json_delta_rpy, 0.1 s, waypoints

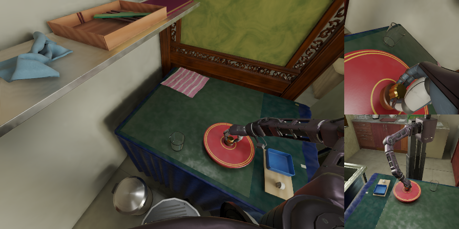R 404 -369 99, 1 0 -100, 59 81 0, 25, tips 14 20 104, 19 58 105, 5 57 105, -8 35 48, -18 35 43. Base. Camera 125 -15 724, 62 -9 -78, -15 -99 0

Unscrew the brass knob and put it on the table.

{"arm": {"position": {"x": 1.1, "y": -0.3, "z": 1.5}, "rotation": {"roll": -0.1, "pitch": 0.1, "yaw": 42.0}, "grip": 0.12, "thumb": {"thumb_x": -1.4, "thumb_y": 14.7, "thumb_z": -3.9}, "index": {"index_x": -0.9, "index_y": -6.5, "index_z": -1.2}, "middle": {"middle_x": 0.0, "middle_y": -7.2, "middle_z": -2.1}, "ring": {"ring_x": -0.1, "ring_y": 0.1, "ring_z": -0.1}, "little": {"little_x": 0.5, "little_y": -0.9, "little_z": 0.8}}}
